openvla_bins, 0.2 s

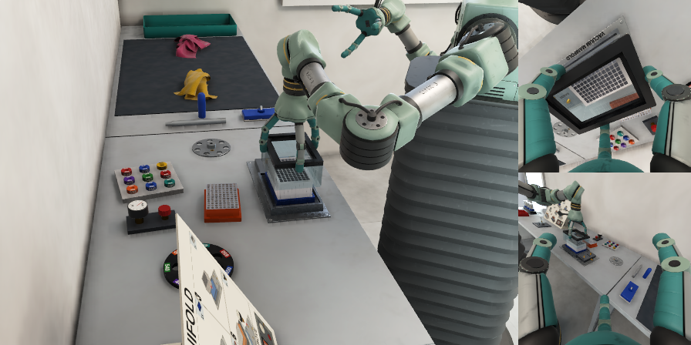R 279 -430 1544, -67 42 -62, -70 -8 71, 142, tips 0 -82 147, 71 41 147, -71 41 147. L 78 -48 1191, -2 87 50, 17 49 -85, 121, tips 0 67 149, 61 -34 148, -61 -34 148. Base. Camera 683, 2 -87 -50

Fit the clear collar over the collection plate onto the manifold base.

128 128 128 128 128 128 255 128 128 128 128 128 128 128 128 128 128 138 134 126 127 130 191 128 129 128 127 129 128 129 128 128 128 128 128
